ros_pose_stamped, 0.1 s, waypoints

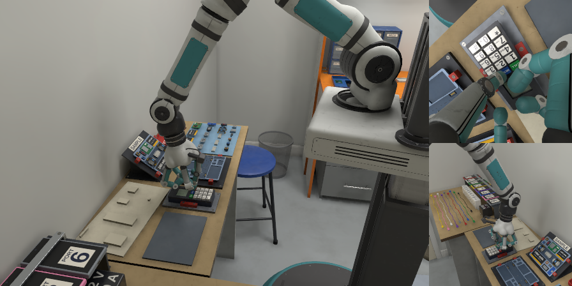R 475 195 50, -26 -5 -96, 94 20 -26, 20, tips 0 0 147, 25 -9 109, 16 22 108, -16 22 109, -25 -9 108. Base. Camera 86 924 637, 35 -81 -47, -92 -40 0
pose: {position: {x: 0.4746, y: 0.1951, z: 0.0502}, orientation: {x: -0.625, y: -0.770, z: 0.103, w: 0.083}}
gripper: {position: 0.0204}
thumb: {thumb_x: 0.0000, thumb_y: -0.0001, thumb_z: 0.1469}
index: {index_x: 0.0254, index_y: -0.0086, index_z: 0.1086}
middle: {middle_x: 0.0161, middle_y: 0.0221, middle_z: 0.1080}
ring: {ring_x: -0.0158, ring_y: 0.0220, ring_z: 0.1087}
little: {little_x: -0.0254, little_y: -0.0085, little_z: 0.1079}
base: {forward: 0.0000, left: 0.0000, turn_left: 0.000}

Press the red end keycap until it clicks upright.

pose: {position: {x: 0.4749, y: 0.1843, z: 0.0402}, orientation: {x: -0.625, y: -0.770, z: 0.102, w: 0.082}}
gripper: {position: 0.0211}
thumb: {thumb_x: 0.0000, thumb_y: -0.0001, thumb_z: 0.1468}
index: {index_x: 0.0258, index_y: -0.0084, index_z: 0.1087}
middle: {middle_x: 0.0160, middle_y: 0.0221, middle_z: 0.1087}
ring: {ring_x: -0.0162, ring_y: 0.0222, ring_z: 0.1085}
little: {little_x: -0.0259, little_y: -0.0084, little_z: 0.1088}
base: {forward: 0.0000, left: -0.0002, turn_left: 0.000}
